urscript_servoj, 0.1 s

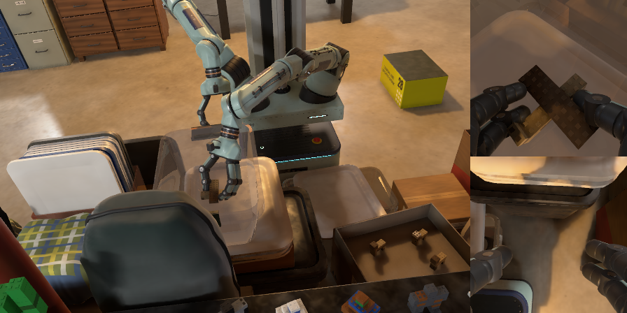R joints -39 -18 -30 136 151 -55 -43, 420 -300 607, 38 0 -93, 0 -100 0, 85, tips 0 -55 177, 15 53 178, -15 53 178. L joints -39 75 8 32 -46 59 80, 767 -328 583, 50 -35 -79, -65 -75 -8, 52, tips 0 40 176, 15 -35 178, -15 -33 178. Torso joints 23. Camera 1677 -221 1456, -77 -3 -63, 6 99 -11
servoj([-0.6855, -0.3125, -0.5197, 2.3806, 2.6351, -0.9622, -0.7503]) # right
rq_move(113) # right
set_thumb([0.000, -0.055, 0.177]) # right
set_index([0.015, 0.053, 0.178]) # right
set_middle([-0.015, 0.053, 0.178]) # right
servoj([-0.6740, 1.3017, 0.1351, 0.5616, -0.8096, 1.0270, 1.4016]) # left
rq_move(169) # left
set_thumb([0.000, 0.040, 0.176]) # left
set_index([0.015, -0.035, 0.178]) # left
set_middle([-0.015, -0.033, 0.178]) # left
set_torso([0.023])

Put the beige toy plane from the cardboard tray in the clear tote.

servoj([-0.6857, -0.3122, -0.5204, 2.3805, 2.6355, -0.9618, -0.7511]) # right
set_index([0.015, 0.052, 0.178]) # right
servoj([-0.6696, 1.3202, 0.1336, 0.5571, -0.8060, 1.0039, 1.4108]) # left
rq_move(193) # left
set_thumb([0.000, 0.025, 0.173]) # left
set_index([0.015, -0.022, 0.175]) # left
set_middle([-0.015, -0.021, 0.175]) # left
